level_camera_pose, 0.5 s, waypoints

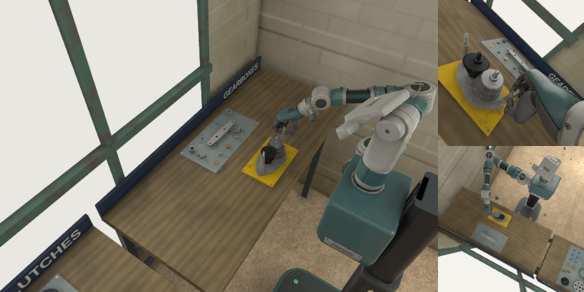R 264 1003 1005, -8 99 -9, -97 -6 25, 3, tips 17 33 107, 18 58 109, 7 45 63, -10 42 56, -22 41 51. Base. Camera 1091, 0 73 68, 100 0 0
R566751501492599491403494525003t500500500i500500500m500500500r500500500l500500500 B500500500

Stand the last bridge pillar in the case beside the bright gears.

R566752501492599491403494525008t501496500i500504500l501500500
